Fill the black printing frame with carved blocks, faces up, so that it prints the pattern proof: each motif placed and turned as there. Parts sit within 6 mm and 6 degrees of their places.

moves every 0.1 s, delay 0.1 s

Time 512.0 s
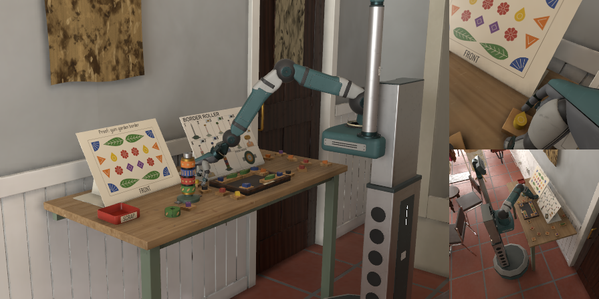C513 R464664811479591465414500551034t516513625i515581625m507543570e556548815

R500495500
R500487500
R500479500503497501500t500501500
R499475500509490501500t500502500
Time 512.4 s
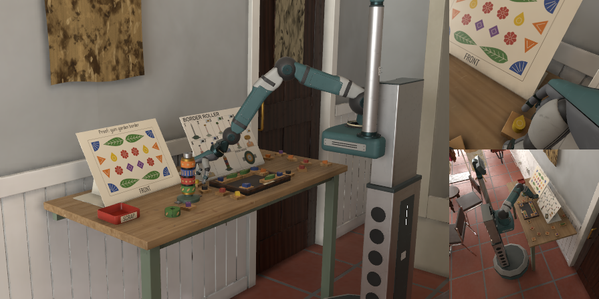C513 R464661811479591465414499550038t515509625i515581626m507543574e557546815

R498477499515484500500t500503500
R498485498519480500500m500500501
R498492498521478500500
R499496498521477501500
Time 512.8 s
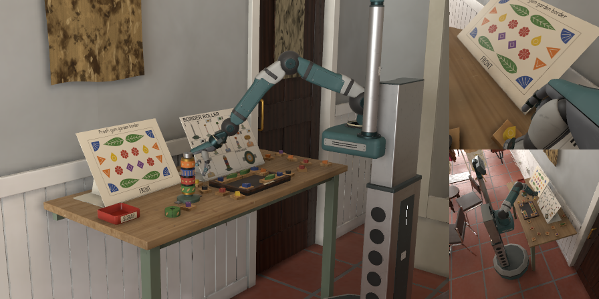C513 R464653811485598484404490525035t515512625i515581626m507543574e560540814

R499499498521477501500
R500500498522477501500
R500500498522477501500
R500500498522477501500
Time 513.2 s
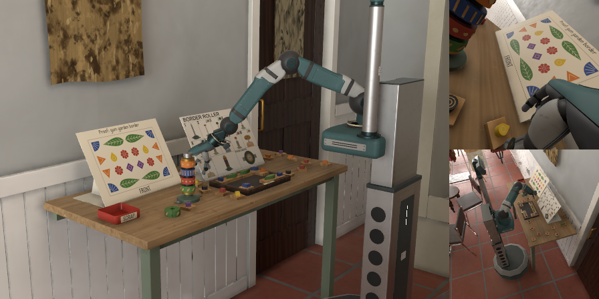C513 R464652811485598511402487486035t515512625i515581626m507543574e560540813

R500501499521478501500
R500501499520480501500
R500501499516483501500
R501501500512487501500
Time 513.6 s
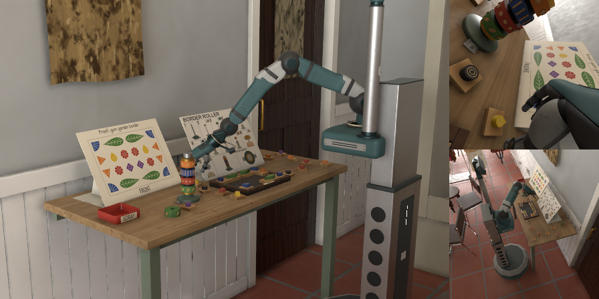C513 R463652812475590536413496450035t515512625i515581626m507543574e560540811

R501501500508492501500
hold
hold
hold
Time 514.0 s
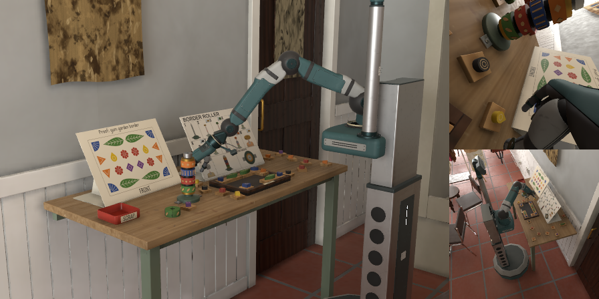C513 R463652812472587541417500444035t515512625i515581626m507543574e560540811

R503504497t500511500i500488500
R506509494500499499500
R506512494t500506500i500496500
R504513496t500505499i500495499m500500499
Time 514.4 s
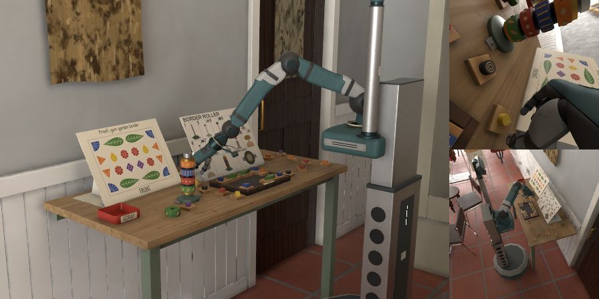C513 R465656810472587540418500443021t515521625i515572626m507543574e559541810

R502512498t500503500i500498500m500501500
R501510499t500502499i500494499m500500499
R500507500t501505499i501492498m500500497
R500505500t500501500i500501500m499500500
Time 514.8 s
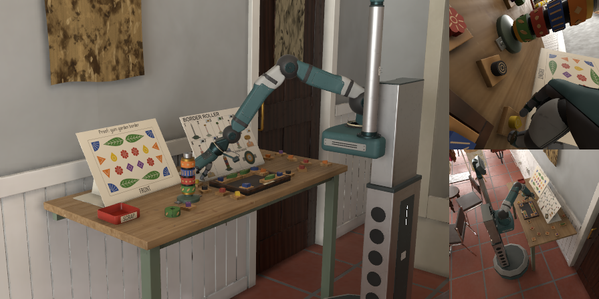C513 R466660809472587540418500443016t515524624i515568625m507543574e558544810

R500504500i500503501
Rm500500502
hold
Rt500499500
Rt500505500i500494500
hold
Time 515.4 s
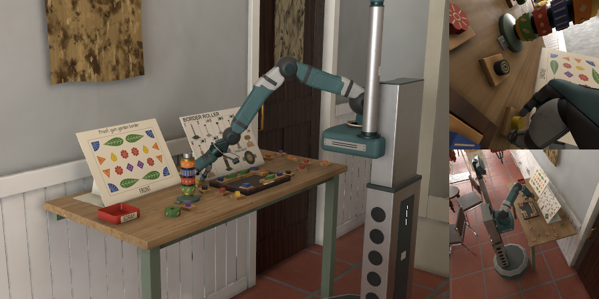C513 R465661809472587540418500443016t515525624i516569626m506543574e557545809

Ri500494499
Rt499504500i500493500
hold
Rt500500499i500499500
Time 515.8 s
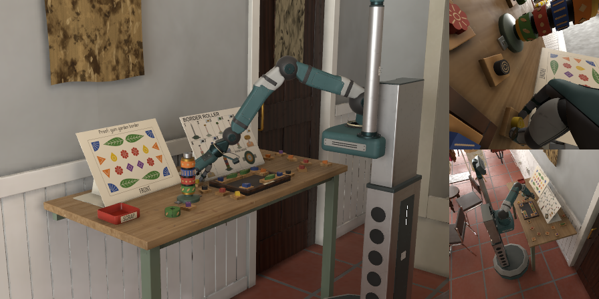C513 R465661809472587540418500443008t515529624i516563626m506543574e557545809

Rt501503499i501497498m500500498
Rt501504499m500500497
R500498500t501506499i501495499m500500497
R500489500m500500497
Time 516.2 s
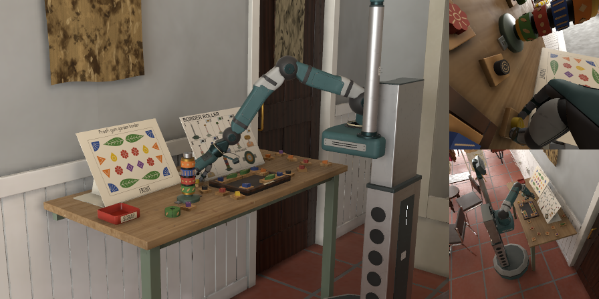C513 R465661809472587540418500443008t515530624i516561625m507543572e557545809

R503479502t500505499i500495499m500500497
R516474509500502500500
R530474518500503500500
R544482524500504500500
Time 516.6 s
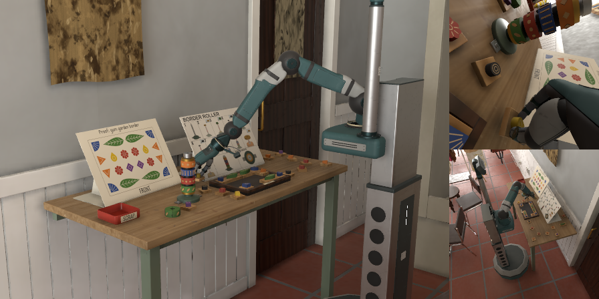C513 R470652812472587540417500444007t515530624i515561626m507544569e563534811

R553492528499506500500
R558498528499506500500
R560500527500506500500
R561500525500506499500
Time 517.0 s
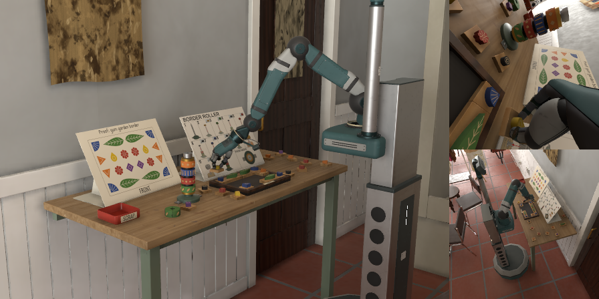C513 R494649823475587542413499451007t515530624i515561626m507543569e572522816

R560500523500506499500
R558501519500506499500
R554501516500506499500
R542501512500505500500
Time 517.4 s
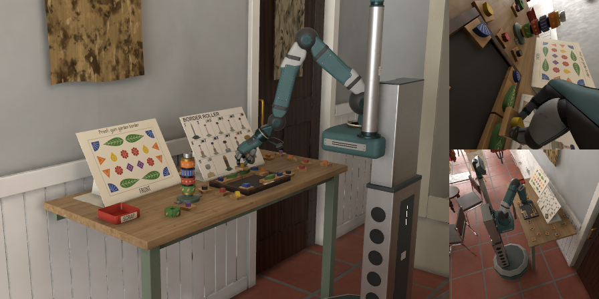C513 R519649830479588543409499458007t515530624i515561626m507543569e579516820

R528501508500503500500
R514500505
R505500503
hold
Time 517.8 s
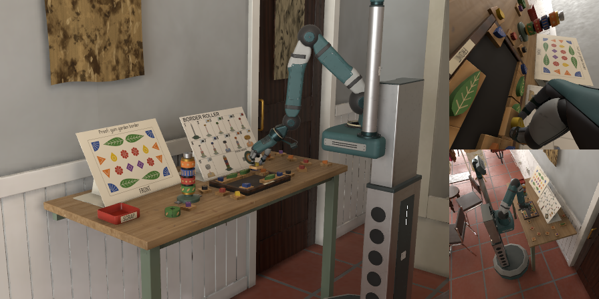C513 R530649833480588544408498462007t515530624i515561626m507543569e580515821

hold
R500506497500499499500
R499512494
R499513495500499500500
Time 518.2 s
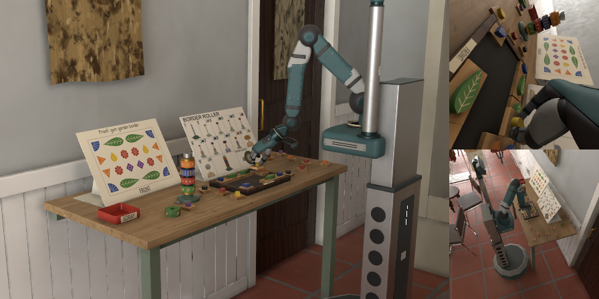C513 R530651832481588544408499461007t515530624i515561626m507543569e578517821

R500512498
R500511500
R500509501
R500507502501500500500
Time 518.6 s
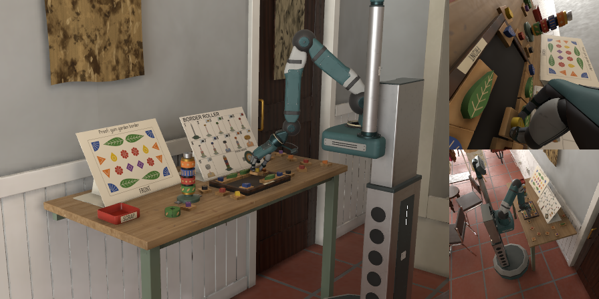C513 R530656831480588544408499460007t515530624i515561626m507543569e575520822

R500505503
R500503503501500500500
R500503502
hold
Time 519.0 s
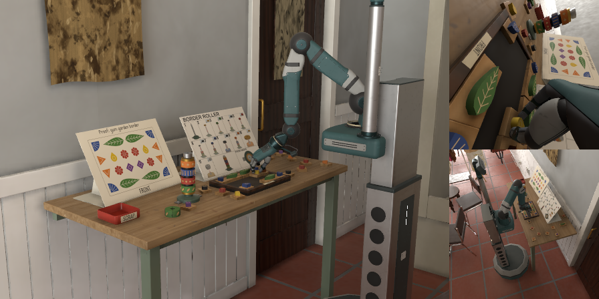C513 R530658833480587545408500460007t515530624i515561626m507543569e572523823

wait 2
Rt500502500i500497500
Rt500499500i500499500
Rt500498500i500502500
Rt500496500i500504500
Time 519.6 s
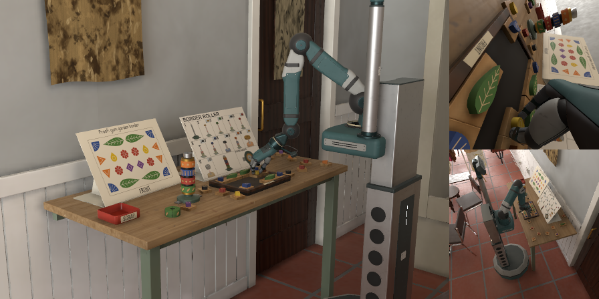C513 R530658833480587545408500460008t515529624i515562626m507543569e572523823

hold
Rt500499500i500502500
Rt500501500
Ri499501499
hold
Ri500502500m500500501
R500495501m500500502
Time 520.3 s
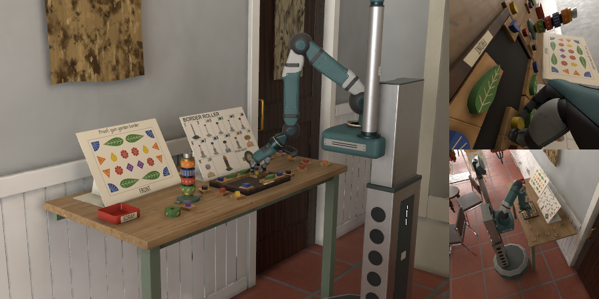C513 R530658833480587545408500460012t515527624i515565625m507543569e572523823

R501486501
R503481511498504500500m500500502
R506482528496512499500m500500502
R510487545493519499500m500500502
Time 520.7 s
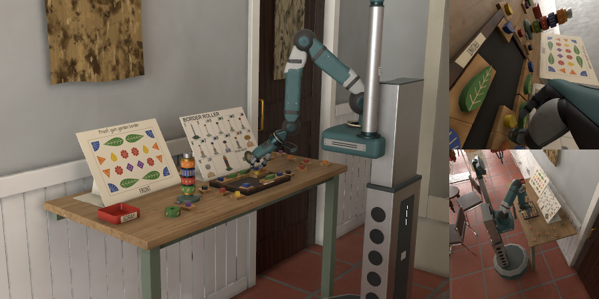C513 R530653834482588545407499463013t515527624i515567626m507543571e577518823

R514493555492523500500m500500502
R519496558492525500500m500500502
R524498559492526500500
R528499558492526501500
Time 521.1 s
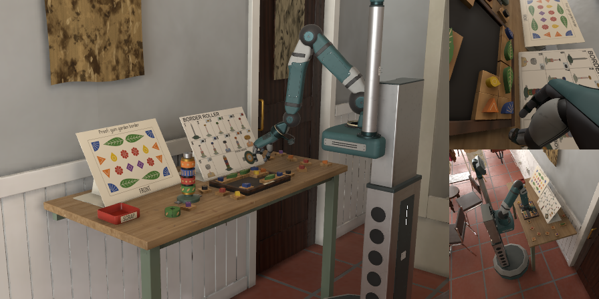C513 R538650858497593536400497499012t515528624i515567626m507543573e586514837

R531500557492526501500
R535499555492526502500
R539499553492527502500
R540500553493526502500
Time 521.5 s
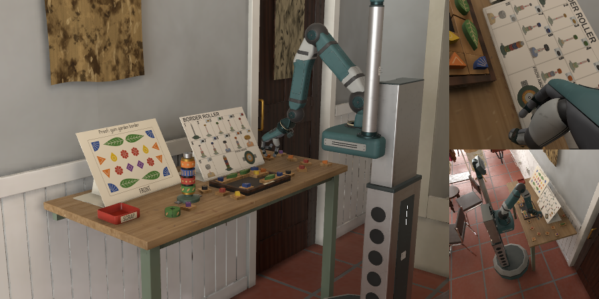C513 R552650880507597523408497539012t515528624i515567626m507543574e595513848

R538500554494525503500
R526500556495522503500
R508500559496516502500
R492500556498509501500
